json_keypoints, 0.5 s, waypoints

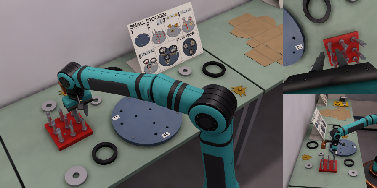R 506 480 919, 0 0 -100, -34 94 0, 36. Camera -428 429 1899, 70 -16 -69, -24 -97 -2
{"arm": {"points": [506.4, 480.6, 1038.7, 515.8, 454.1, 918.8, 496.8, 506.5, 918.6]}}

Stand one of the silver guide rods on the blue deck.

{"arm": {"points": [506.2, 479.9, 987.5, 515.4, 453.4, 867.6, 496.3, 505.7, 867.5]}}
